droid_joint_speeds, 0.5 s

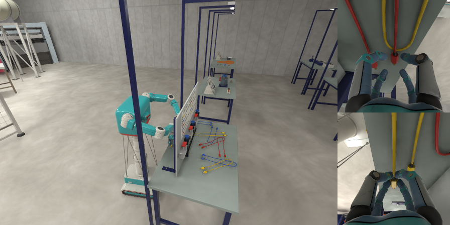R joints 75 19 -88 83 75 -86 130, 418 -70 47, -1 -24 -97, 65 -74 18, 13, tips 0 -10 121, 11 0 121, 0 17 122, -17 0 122. L joints 71 43 -89 88 74 -79 112, 466 249 42, -1 25 -97, -66 -73 -18, 44, tips 0 29 123, 29 0 123, 0 -29 123, -29 0 123. Torso joints 482. Base. Camera 678 -1464 1230, -17 86 -48, 98 19 -2

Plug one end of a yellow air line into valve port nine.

[-0.05, 0.51, -0.05, 0.58, -0.05, 0.03, 0.08, 1.00, 0.000, 0.000, 0.000, 0.000, 0.000, 0.000, 0.000, 0.000, 0.000, 0.000, 0.000, 0.000, 0.00, 0.00, 0.00, 0.00, 0.00, 0.00, 0.00, 0.65, 0.000, 0.000, 0.000, 0.000, 0.000, 0.000, 0.000, 0.000, 0.000, 0.000, 0.000, 0.000, -0.001, 0.000, 0.000, 0.000]
